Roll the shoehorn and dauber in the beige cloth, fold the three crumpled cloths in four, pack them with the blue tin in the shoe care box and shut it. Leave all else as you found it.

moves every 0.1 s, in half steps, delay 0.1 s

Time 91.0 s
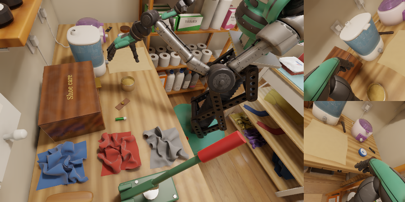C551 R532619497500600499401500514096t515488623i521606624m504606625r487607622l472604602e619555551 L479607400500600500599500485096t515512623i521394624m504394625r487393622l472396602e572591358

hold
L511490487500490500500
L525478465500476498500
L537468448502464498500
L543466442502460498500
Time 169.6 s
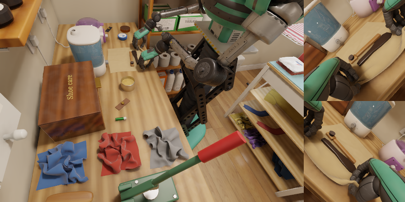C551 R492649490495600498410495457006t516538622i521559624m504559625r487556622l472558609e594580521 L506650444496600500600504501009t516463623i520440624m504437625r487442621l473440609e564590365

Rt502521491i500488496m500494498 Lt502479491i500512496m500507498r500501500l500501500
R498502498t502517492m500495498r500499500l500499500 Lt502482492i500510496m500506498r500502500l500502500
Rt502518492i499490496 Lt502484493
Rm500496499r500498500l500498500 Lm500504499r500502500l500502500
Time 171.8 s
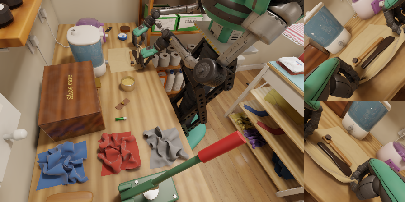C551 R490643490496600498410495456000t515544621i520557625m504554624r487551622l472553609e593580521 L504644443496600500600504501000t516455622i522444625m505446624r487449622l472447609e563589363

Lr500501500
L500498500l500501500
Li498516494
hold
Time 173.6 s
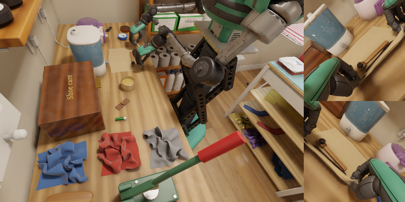C551 R486639489499600499410499456000t515544621i520557625m504554624r487551622l472553609e587581522 L500640441499600500600501501000t516450621i523445625m504446625r487451622l472449609e560587362

R479494494504500496500 L479494494502500496500
R477496494 L477496492502500496500
R475496494502500496500 L477496492499500494500
R475496494502500496500 L477496492499500494500
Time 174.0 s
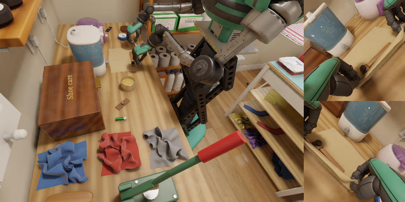C551 R481638488502600501410502456000t515544621i520557625m504554624r487551622l472553609e581583521 L496639440502600500600498501000t517450621i523445625m504446625r487451622l472449609e558586363

R477496494504500496500 L477496492499500494500
R478498496504500496500 L477500492500500496500
R479502494503500494500 L477502492499500494500
R477504494503500494500 L479504492499500494500
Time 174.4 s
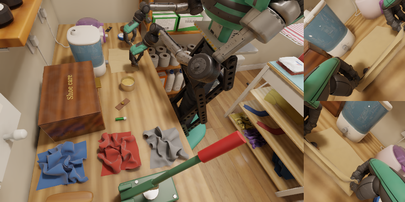C551 R477638487505600503410506456000t515544621i520557625m504554624r487551622l472553609e575584520 L491639439506600500600494501000t517450621i523445625m504446625r487451622l472449609e556585364

R479504494503500494500 L479504494499500494500
R480504496 L479506494499500494500
R480504496501500494500 L479506492501500494500
R477508494503500494500 L479508492501500492500
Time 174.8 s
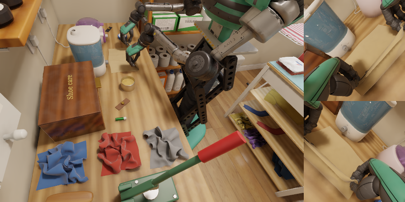C551 R473639485509599505411510457000t515544621i520557625m504554624r487551622l472553609e569585519 L487640438511599500599489501000t517450621i523445625m504446625r487451622l472449609e553583366

R477510494503500494500 L479512492499500492500
R477514494503500494500 L477514492499500492500e483488510
R477514494503500494500 L477514492499500494500e483488508
R485512495 L483510494500500496500
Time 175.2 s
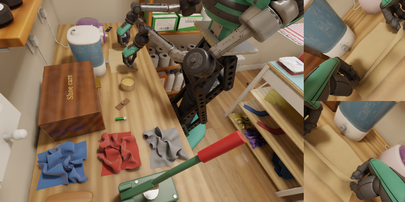C551 R469641484514599507411516457000t515544621i520557625m504554624r487551622l472553609e562586517 L483642436516599500599484501000t517450621i523445625m504446625r487451622l472449609e550581367

R494504499
hold
hold
hold
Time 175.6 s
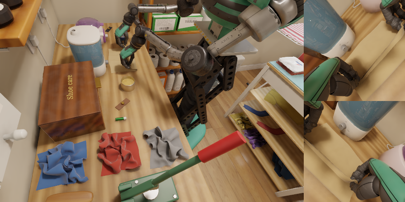C551 R467642484515599507411517457000t515544621i520557625m504554624r487551622l472553609e561586516 L482643436517599500598483501000t517450621i523445625m504446625r487451622l472449609e550581368

hold
R496506498 L496506496
R492510499 L491510495
R490512497 L489514495
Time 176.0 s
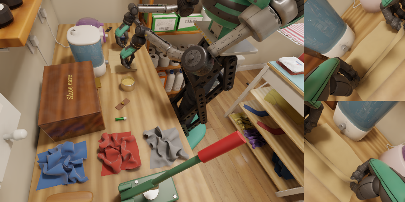C551 R467643484515599508411517457000t515544621i520557625m504554624r487551622l472553609e560587516 L481644436517599500599483501000t517450621i523445625m504446625r487451622l472449609e550581368

R488512497 L489514495
R490512499 L491512495
R494510499 L492510497e490492499
R494510499 L494510497e488488497
